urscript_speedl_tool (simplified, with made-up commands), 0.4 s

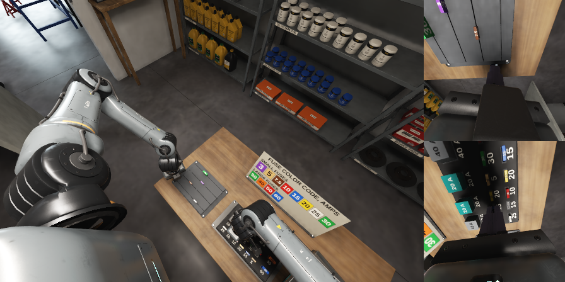R 103 816 33, 0 100 0, -72 0 -70, 4. L -175 842 272, -5 100 8, -87 0 -49, 0. Base. Camera 892, 0 88 48, 100 0 0

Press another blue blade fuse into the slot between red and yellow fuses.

right: speedl(in_tool([0.000, 0.000, 0.013, 0.00, 0.00, 0.00]), a=5)
right: rq_move(255)
left: speedl(in_tool([0.000, 0.000, 0.000, 0.00, 0.00, 0.00]), a=5)
left: rq_move(255)
set_base([0.000, 0.000, 0.000])
